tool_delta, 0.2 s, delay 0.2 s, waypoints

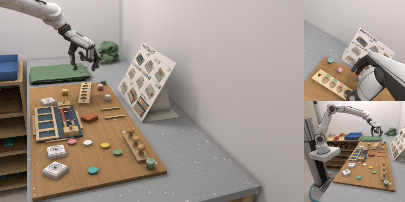R -323 450 1446, 0 100 0, 99 0 15, 68, tips 21 22 176, 34 111 178, 9 111 178, -14 57 94, -31 56 85. Base. Camera 1416, 2 40 92, 100 -4 0

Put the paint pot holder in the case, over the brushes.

R501500547499500500501t500501500i500500500m500499500r500500500l500500500 B500500500
